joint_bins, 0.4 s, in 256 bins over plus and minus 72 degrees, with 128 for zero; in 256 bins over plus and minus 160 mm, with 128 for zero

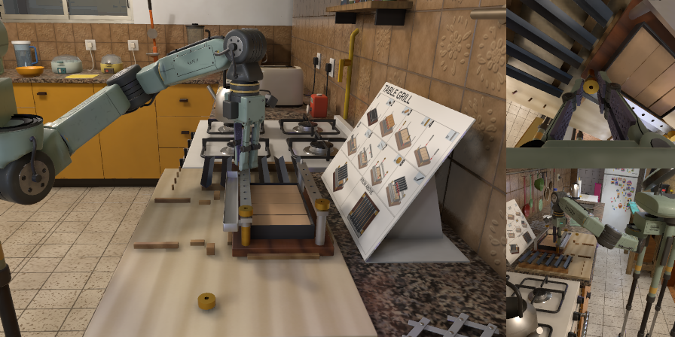R joints -53 108 70 98 -112 -107 107, 693 2 105, -1 0 -100, 36 -93 0, 23. Torso joints 580. Base. Camera 481 -860 401, 25 91 -34, 97 -26 1

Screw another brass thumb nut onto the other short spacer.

128 127 128 128 129 127 197 31 128 128 128 128
